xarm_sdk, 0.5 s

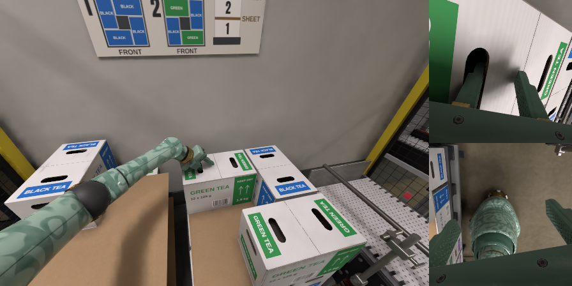R 273 -448 741, -1 1 -100, -65 -76 0, 110. L 732 221 500, 50 -49 -71, 36 -63 69, 39. Base. Head 17 33. Camera 204 26 996, 80 25 -55, 29 -96 0
right.set_servo_cartesian([273.5, -448.5, 741.4, -180.0, 0.5, -40.5])
right.set_gripper_position(850)
left.set_servo_cartesian([732.2, 221.4, 500.2, 136.1, -8.0, 37.1])
left.set_gripper_position(301)
base.move(0.0, 0.0, 0.0)
head.move(17.1, 33.2)

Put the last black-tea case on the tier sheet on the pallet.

right.set_servo_cartesian([272.4, -448.7, 742.2, -179.9, 0.4, -40.5])
left.set_servo_cartesian([703.4, 244.2, 544.9, 147.6, -9.4, 35.6])
left.set_gripper_position(296)
base.move(0.1, 0.1, 0.0)
head.move(17.0, 33.1)
